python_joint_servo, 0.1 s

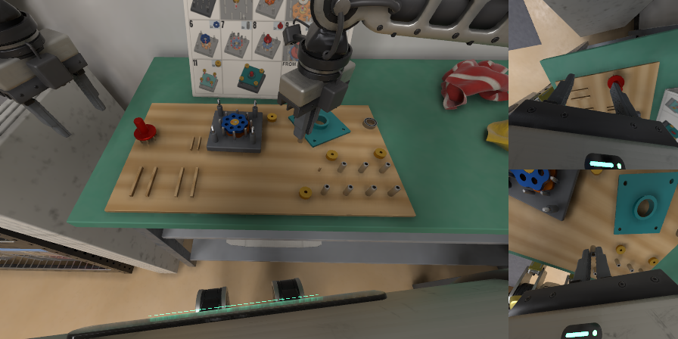R joints 94 41 -90 114 -86 91 -137, 387 -132 100, 0 0 -100, 51 -86 0, 11. L joints 103 58 -97 103 97 -93 103, 438 276 127, 0 1 -100, 85 -53 0, 67. Torso joints 379. Base. Head -6 56. Camera 111 -8 390, 56 -6 -83, -11 -99 0
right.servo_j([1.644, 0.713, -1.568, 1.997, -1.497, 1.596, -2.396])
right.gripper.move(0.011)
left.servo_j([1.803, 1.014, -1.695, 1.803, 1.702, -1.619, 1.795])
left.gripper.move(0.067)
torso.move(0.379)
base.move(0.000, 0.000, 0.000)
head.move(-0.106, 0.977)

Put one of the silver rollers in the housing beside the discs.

right.servo_j([1.647, 0.533, -1.577, 1.783, -1.502, 1.590, -2.472])
right.gripper.move(0.000)
left.servo_j([1.800, 1.014, -1.696, 1.804, 1.700, -1.615, 1.795])
torso.move(0.381)
